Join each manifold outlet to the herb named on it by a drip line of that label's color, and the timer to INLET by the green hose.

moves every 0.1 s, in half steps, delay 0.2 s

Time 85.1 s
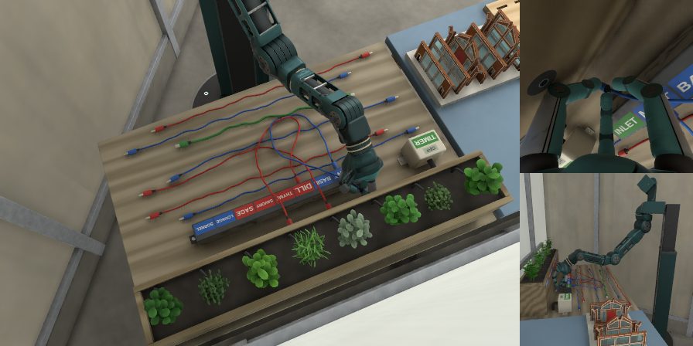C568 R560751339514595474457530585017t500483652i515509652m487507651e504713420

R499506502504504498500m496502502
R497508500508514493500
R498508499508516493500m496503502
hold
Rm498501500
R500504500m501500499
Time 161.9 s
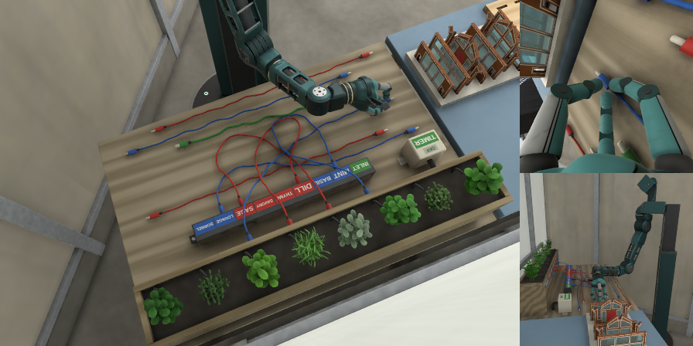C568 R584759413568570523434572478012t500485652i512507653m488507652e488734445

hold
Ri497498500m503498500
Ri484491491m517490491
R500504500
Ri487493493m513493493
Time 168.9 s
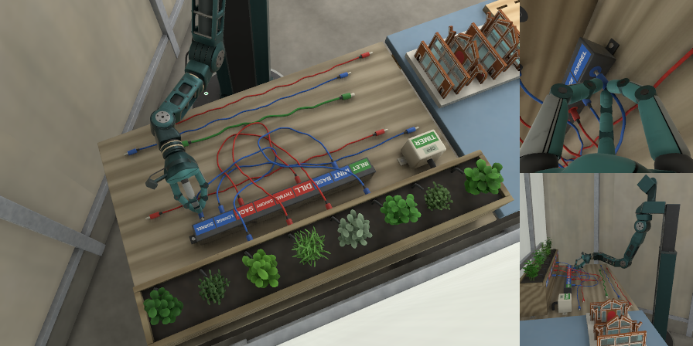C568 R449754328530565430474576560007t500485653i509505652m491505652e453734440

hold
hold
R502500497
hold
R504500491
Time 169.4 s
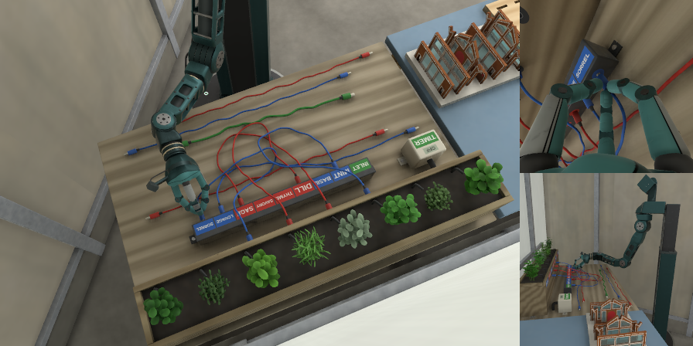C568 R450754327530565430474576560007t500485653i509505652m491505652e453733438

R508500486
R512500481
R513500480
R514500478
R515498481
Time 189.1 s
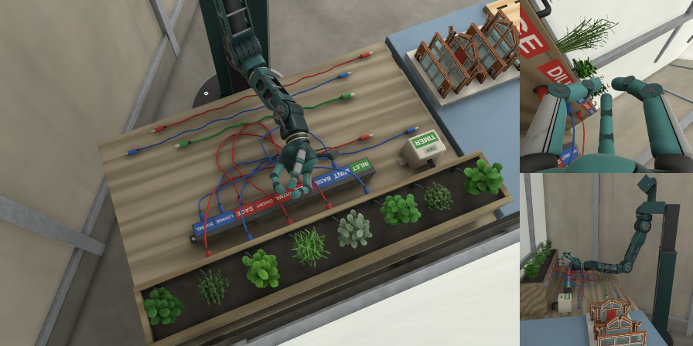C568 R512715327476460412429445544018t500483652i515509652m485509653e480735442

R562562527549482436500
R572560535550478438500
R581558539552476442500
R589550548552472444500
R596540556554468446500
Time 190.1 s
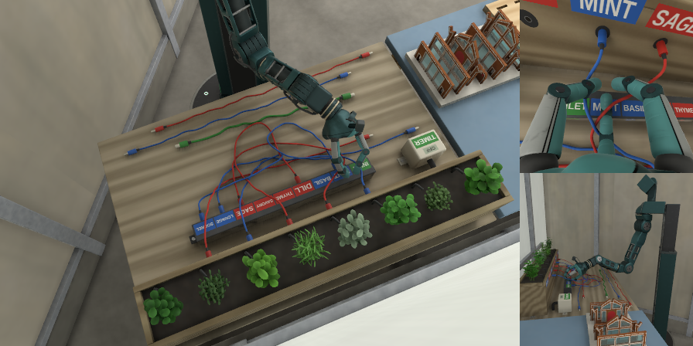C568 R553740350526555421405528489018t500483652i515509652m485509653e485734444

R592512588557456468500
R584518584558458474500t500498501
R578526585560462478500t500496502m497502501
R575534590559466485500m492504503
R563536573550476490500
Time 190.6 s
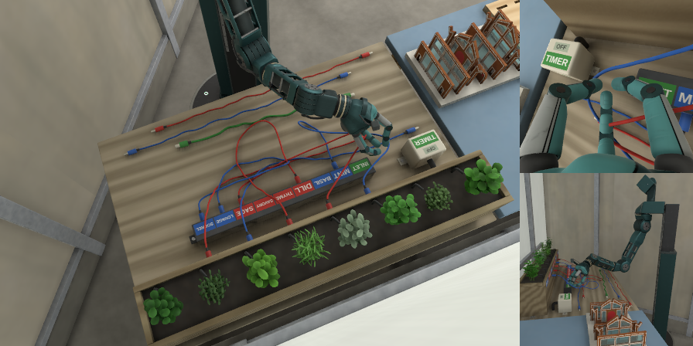C568 R575743369564570468423561480012t500484652i515509652m492505649e488731438

R544530551540484493500t500500499m498501501
R527526531531490496500t500501499
R512516511i497498499
R505506504
R502500501500500500500i499499500m501500500
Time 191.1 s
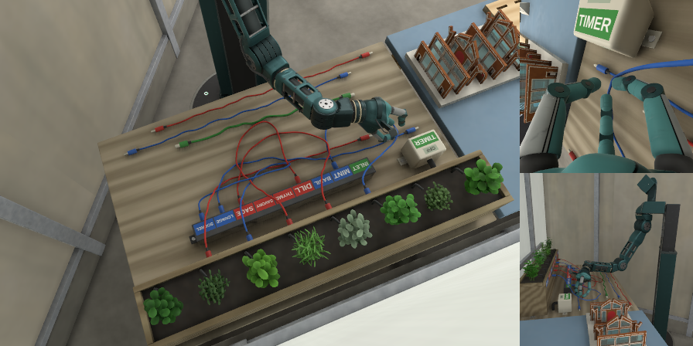C568 R588750386571570508431572492019t500482652i516509652m484509653e494727433

hold
hold
hold
hold
R517510501500502500500t500503500i498499500m502499500
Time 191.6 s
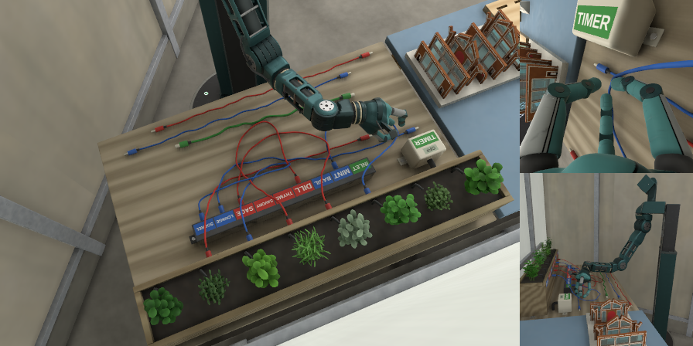C568 R588751386571570508431572492018t500483652i515508652m485509653e495726432

R536520500500504500500t500507497i491495495m510494495
R546526502500506500500t500501500i498499500m502499500
R542526502t500506498i491495496m508495496
R528516503t500513494i484490490m516491490
R512506501t500501500i499499500m501499500
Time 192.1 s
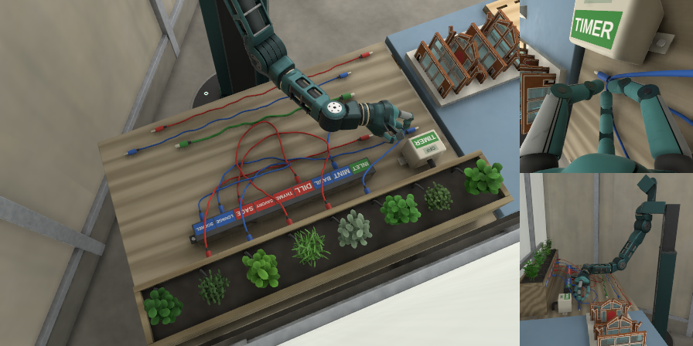C568 R595755386571570506431572494008t500487651i510506651m490506651e498724431

Rt500494503i507504504m494504504
Rt500494503i509505504
Ri508504503
R498500499500502500500i505503502
R501502498
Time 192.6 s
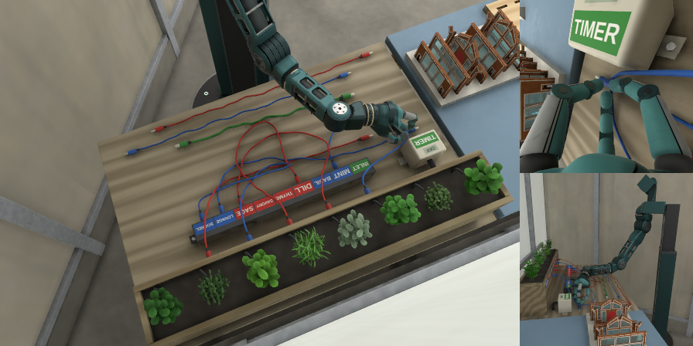C568 R598756386572570506431572494010t500486652i512507652m489506652e500723431

R508514499i499499500
R513524500i497499499
R510526500i497498499
R504520501
Ri498499499
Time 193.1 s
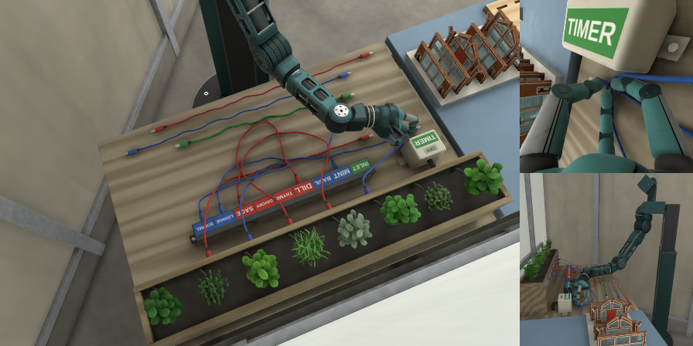C568 R599759386572570505431572495013t500485653i514508653m488507653e501722431

hold
Rm498501501
Rm497502501
Ri495497501m505497499
Ri489494495m510494495
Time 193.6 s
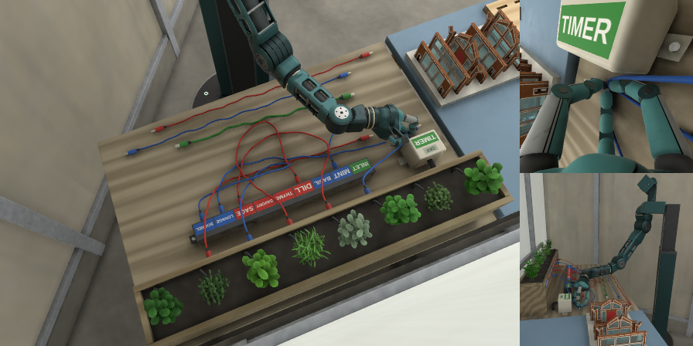C568 R599760386572569505431572495011t500485653i512507652m489506652e502722430

hold
hold
Ri490494494
Ri485491490
Ri480488485
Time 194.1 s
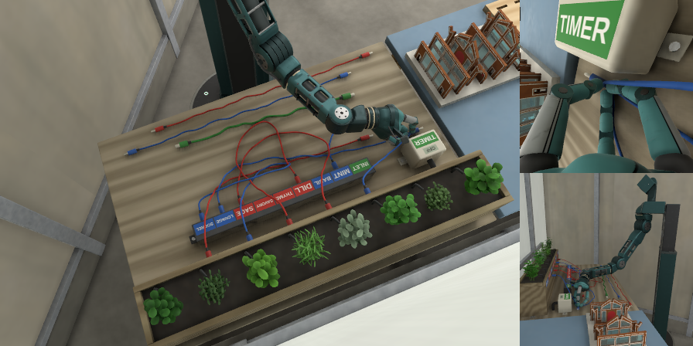C568 R599760386572569505431572495005t500485653i508504651m492504651e502722430

Ri476486481
Ri476486479
hold
Ri486492490
hold
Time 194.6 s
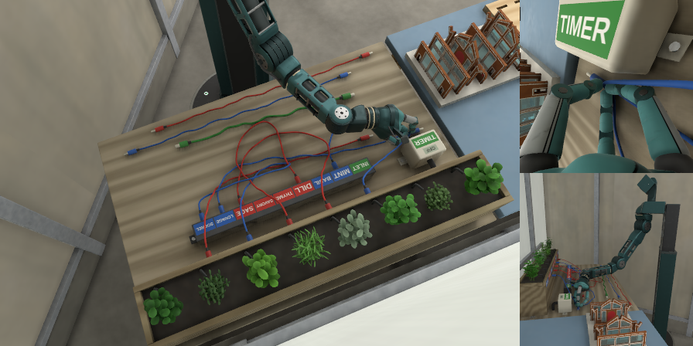C568 R599760386572569505431572495004t500486652i506504650m493504650e502722430

Ri488493492
Ri492495495
R499492502i493496496
R497476500i494496496
R490452500
R484438501
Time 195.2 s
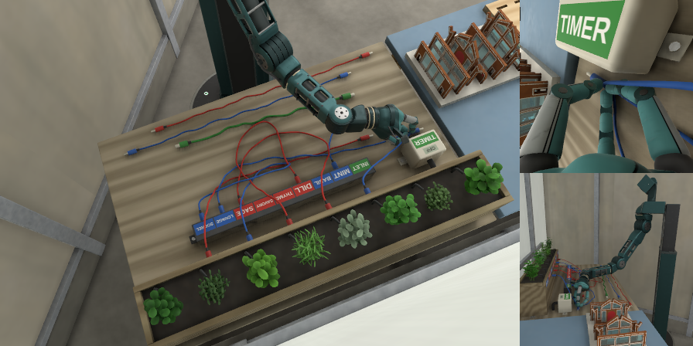C568 R599760386572570505431572495004t500485653i507504651m492504651e502722430

R484450501
hold
hold
hold
hold
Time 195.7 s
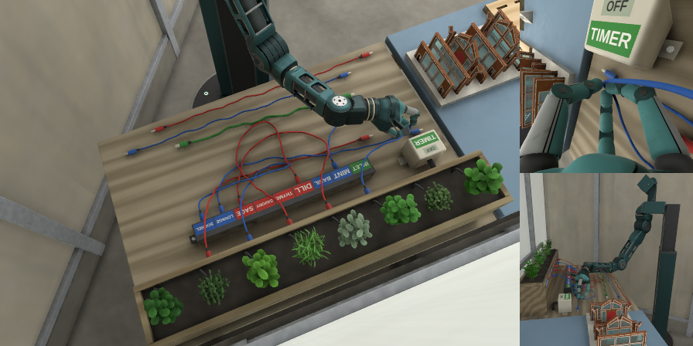C568 R597749386572570505431572495004t500485653i507504651m492504651e499724432

hold
R470494510
R438492518
R407492522
R393492521
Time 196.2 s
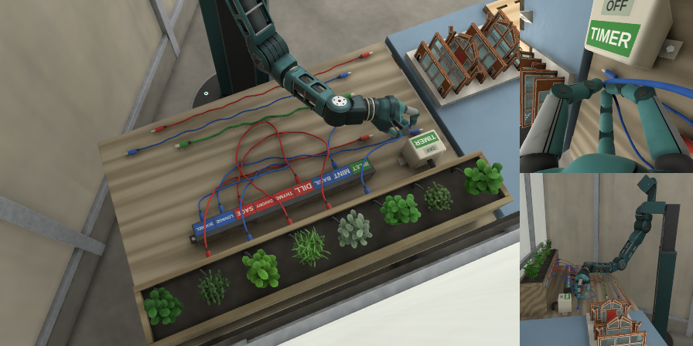C568 R597749387572570505431572495004t500485653i507504651m492504651e498725433

R387498517
R384504510
R384510500
R385516495
R394522490
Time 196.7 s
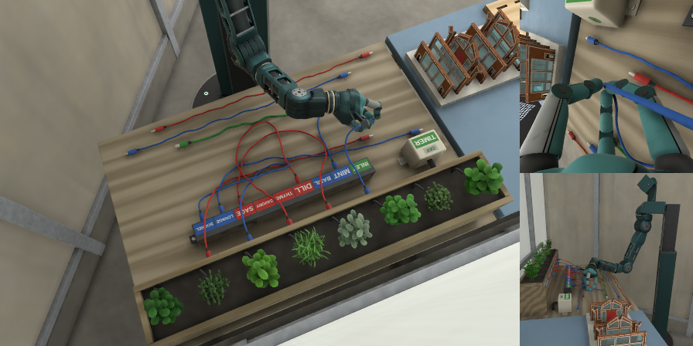C568 R569748391572570505431572495004t500485653i507504651m492504651e482735443

R407526487
R427528484
R445528486
R469518491
hold
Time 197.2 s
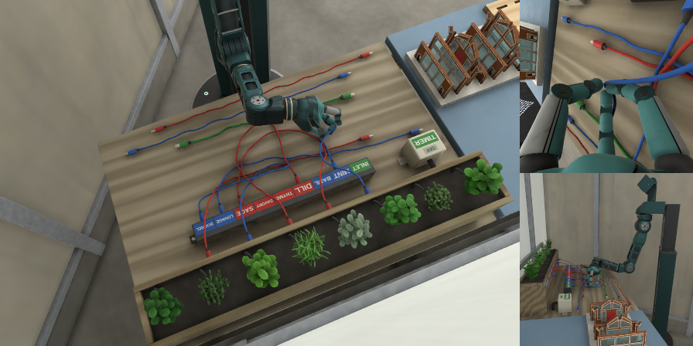C568 R544753389572569505431572495004t500485653i507504651m492504651e472737448

hold
hold
Rt500496500i511506502m490506502
Rt500489500i518510502m483510502
Rt500489500i520511502m481511502
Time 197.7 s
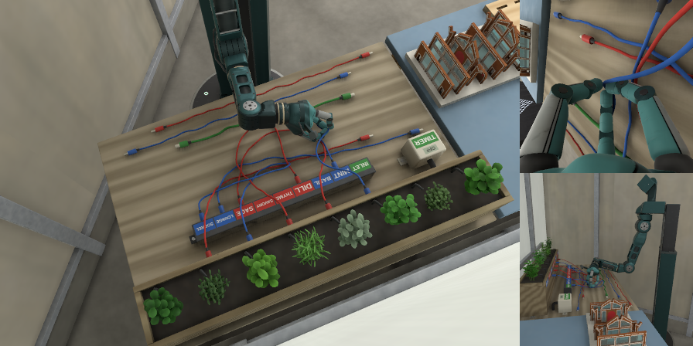C568 R540756388572570505431572495005t500485653i507504651m492504651e471737448

Rt500494500i511506501m488507501
Rt500499500i503502501
Ri499499500m501499500
R496500499i498499500m503498500
R486500499i498499500
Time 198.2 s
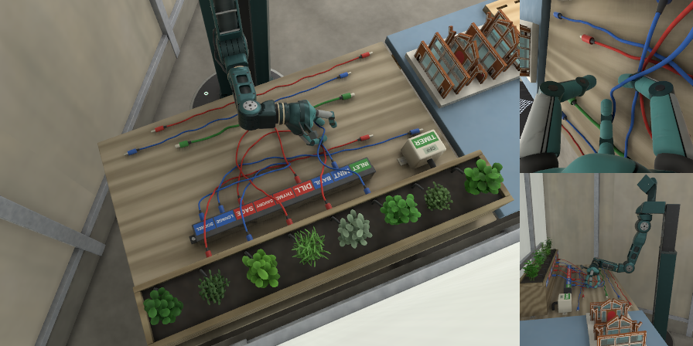C568 R540756388572570505431572495038t500475653i524514653m475515652e471737448

R471498498i498499500m502499500
R460492497i498499500
R460480497m501499500
R467464497
R478450499
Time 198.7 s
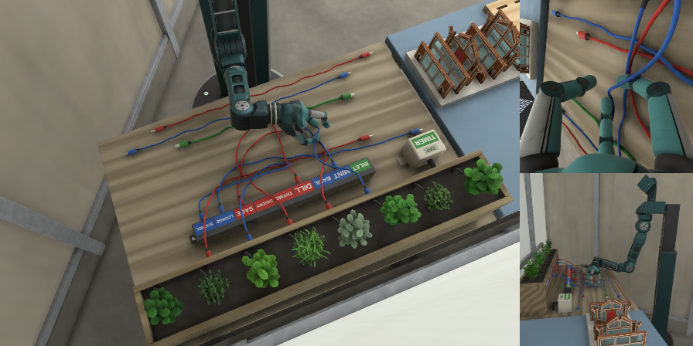C568 R533755387572570505431572495033t500475653i522513653m478513652e470738448

R490438500
R497446500
R500472500
R500494500
hold
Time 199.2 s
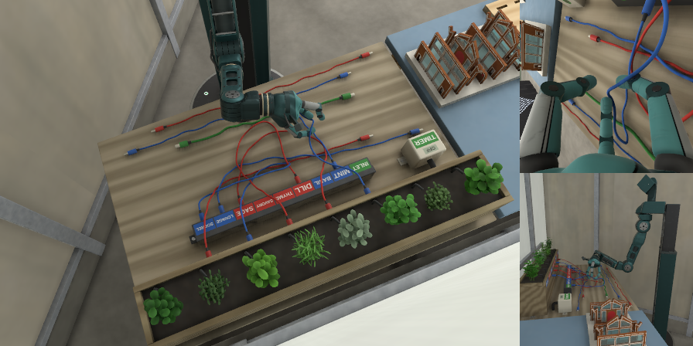C568 R529742387571570505430572495032t500475653i521512653m479512652e469737445

hold
R498496499499500512500t500495500i505503500m495503500
R496492499498500526500t500489500i509505500m490506500
R496490499496500532500t500486500i512507500m488507500
R494492501499500532500
R494492501499500532500
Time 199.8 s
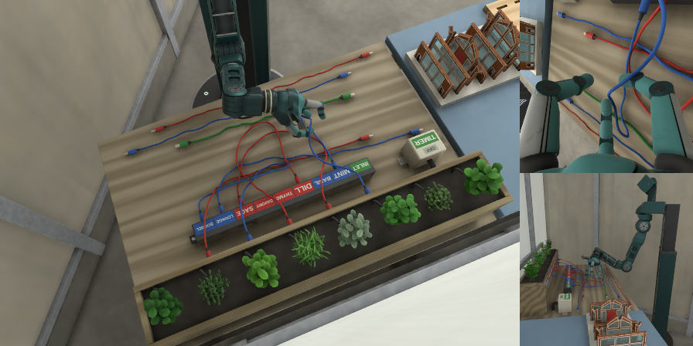C568 R529741387563577505423563494046t500468653i527515653m473515652e469736443

R494490498499500532500
R496490499497500530500
R494492501498500529500
R497496500500500520500
R498498499
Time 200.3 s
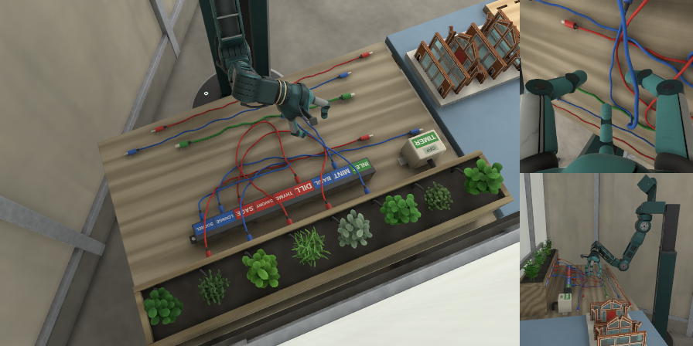C568 R527740387540592503409540493061t500461653i534520653m466519652e474733436

hold
hold
R497486500
R494472501
R493456500
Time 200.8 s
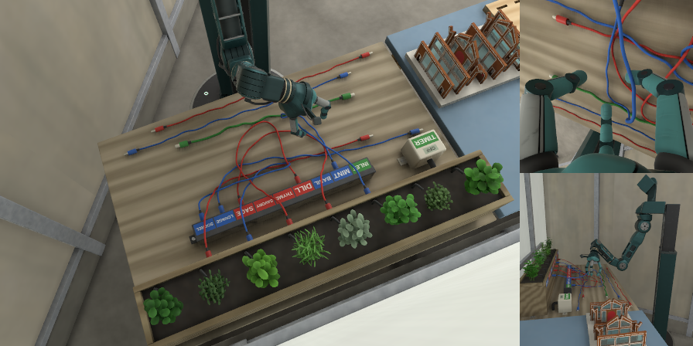C568 R526739387534594503406534493061t500461653i534520653m466519652e476732434

R493448500
R496446499
R497452500
R500470500
hold
